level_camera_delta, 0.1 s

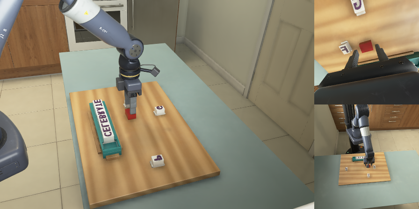R -70 554 810, 0 100 0, 36 0 -93, 52. Base. Camera 623, 3 56 83, 100 -5 0

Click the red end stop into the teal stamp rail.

R501518501500500500500 B500500500
